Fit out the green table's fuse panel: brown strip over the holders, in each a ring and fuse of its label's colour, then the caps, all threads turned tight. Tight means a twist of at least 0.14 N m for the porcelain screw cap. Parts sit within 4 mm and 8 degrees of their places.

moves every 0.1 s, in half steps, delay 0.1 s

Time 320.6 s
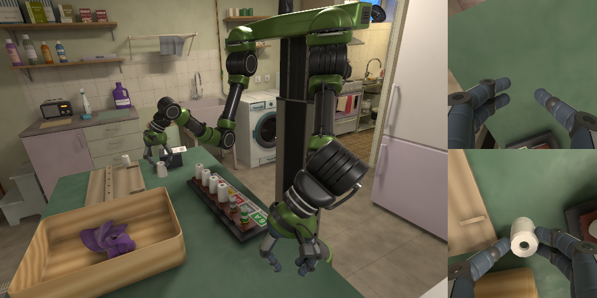C522 R430602465499600500596501527028t500478644i512523646m488523646e493598521 L527605337500600500400500502030t500524645i512477647m488477647e571588410

R612478418501484499500
R612478418500484497500
R612478418499484499500
R610480417499484499500
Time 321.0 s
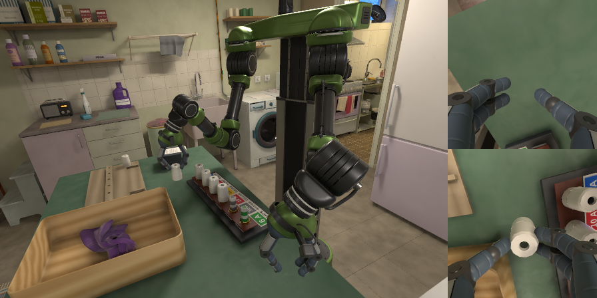C522 R448599450499600500593500537028t500478644i512523646m488523646e499597514 L528605337500600500400500502030t500524645i512477647m488477647e571588410

R610480417499484499500
R610478417499484499500
R612478418500484500500
R612478418500482500500
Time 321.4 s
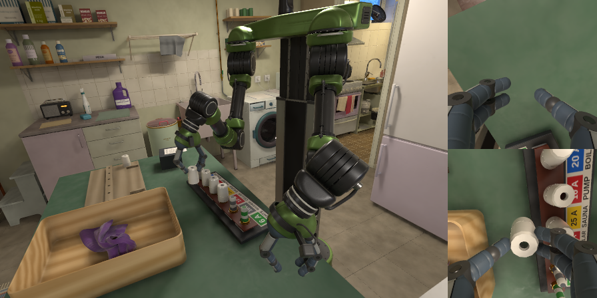C522 R467595436500600500589500545028t500478644i512523646m488523646e506595506 L528605337500600500400500502030t500524645i512477647m488477647e571588410

R612480418500482500500
R609482418499482499500
R605490423499484499500
R594502432499486499500
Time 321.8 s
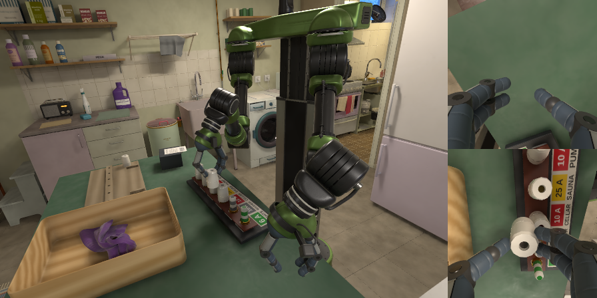C522 R486592421499600501584500554028t500478644i512523646m488523646e513590497 L528605337500600500400500502030t500524645i512477647m488477647e571588410

R568516451499490499500
R540524472
R518520489
hold
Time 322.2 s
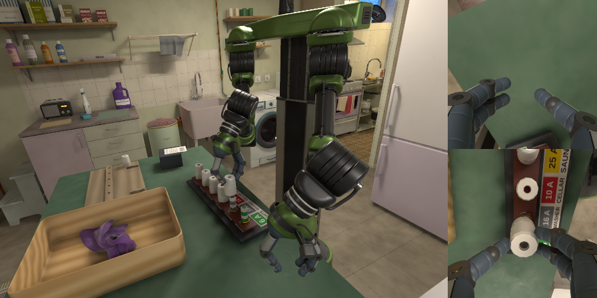C522 R499594411500600500580500560028t500478644i512523646m488523646e518587493 L528606337500600500400500502030t500524645i512477647m488477647e571588410

hold
hold
hold
R502514507
R502530510
